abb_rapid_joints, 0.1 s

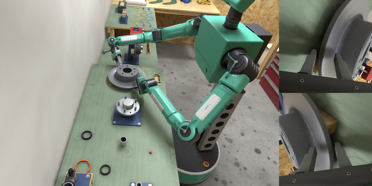R joints 44 42 -42 58 -75 99 -16, 610 -345 37, -27 73 -63, 23 -58 -78, 40. L joints 38 22 -68 104 -138 47 91, 517 -109 37, 29 -72 -64, 24 -59 77, 39. Torso joints 719. Base. Camera 716 949 942, -16 -73 -67, -99 14 8
T_ROB_R: MoveAbsJ [44.4,41.7,-41.6,58.4,-75.4,98.5,-15.6], vmax, fine, tool0;
T_ROB_R: g_MoveTo 40.2;
T_ROB_L: MoveAbsJ [38.1,21.8,-68.2,103.9,-138.0,47.1,91.5], vmax, fine, tool0;
T_ROB_L: g_MoveTo 39.1;
Set_torso [719.3];
Set_base [0.0,0.0,0.0];

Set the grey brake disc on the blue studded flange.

T_ROB_R: MoveAbsJ [44.3,41.9,-41.5,58.8,-75.3,98.5,-15.4], vmax, fine, tool0;
T_ROB_R: g_MoveTo 5.1;
T_ROB_L: MoveAbsJ [38.1,21.8,-68.2,104.0,-138.1,47.3,91.6], vmax, fine, tool0;
T_ROB_L: g_MoveTo 5.1;
Set_base [-0.1,0.1,0.0];
